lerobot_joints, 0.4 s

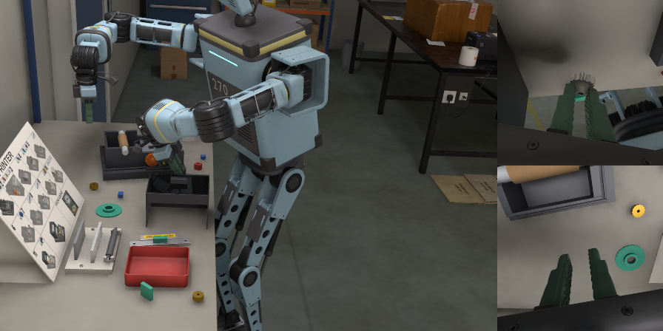R joints 111 42 -99 96 94 -85 -110, 499 -222 199, 0 0 -100, 27 96 0, 21. L joints 98 17 -107 102 106 -82 38, 306 56 85, -44 10 -89, -63 -74 23, 13. Torso joints 488. Base. Camera 1130 1573 959, -53 -73 -44, -83 56 7
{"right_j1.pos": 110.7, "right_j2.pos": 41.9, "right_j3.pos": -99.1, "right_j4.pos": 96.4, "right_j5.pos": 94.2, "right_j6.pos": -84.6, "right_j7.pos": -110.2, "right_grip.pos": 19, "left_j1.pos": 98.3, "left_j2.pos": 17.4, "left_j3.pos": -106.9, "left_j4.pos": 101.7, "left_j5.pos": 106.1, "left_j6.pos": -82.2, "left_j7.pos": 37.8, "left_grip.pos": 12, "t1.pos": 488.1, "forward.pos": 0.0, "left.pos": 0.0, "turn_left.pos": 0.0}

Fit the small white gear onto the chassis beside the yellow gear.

{"right_j1.pos": 110.7, "right_j2.pos": 41.9, "right_j3.pos": -99.1, "right_j4.pos": 96.4, "right_j5.pos": 94.1, "right_j6.pos": -84.6, "right_j7.pos": -110.1, "right_grip.pos": 19, "left_j1.pos": 98.4, "left_j2.pos": 31.2, "left_j3.pos": -102.3, "left_j4.pos": 116.4, "left_j5.pos": 93.7, "left_j6.pos": -68.3, "left_j7.pos": 26.7, "left_grip.pos": 0, "t1.pos": 488.3, "forward.pos": -0.2, "left.pos": 0.1, "turn_left.pos": 0.0}
